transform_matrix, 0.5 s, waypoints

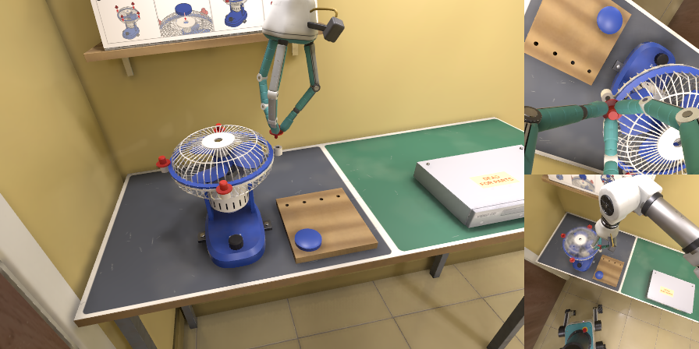R 572 -237 220, 7 16 -98, 44 88 18, 9, tips 0 -11 199, 10 5 199, -9 5 199. Base. Camera 182 63 454, 69 -45 -57, -59 -80 -8
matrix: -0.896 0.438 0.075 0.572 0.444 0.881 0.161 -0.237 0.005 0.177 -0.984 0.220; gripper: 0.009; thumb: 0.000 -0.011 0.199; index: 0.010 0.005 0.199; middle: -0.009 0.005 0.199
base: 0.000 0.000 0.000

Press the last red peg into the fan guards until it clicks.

matrix: -0.891 0.452 0.045 0.572 0.454 0.887 0.079 -0.237 -0.004 0.090 -0.996 0.201; gripper: 0.000; thumb: 0.000 0.000 0.195; index: -0.004 -0.004 0.193; middle: 0.004 -0.002 0.194
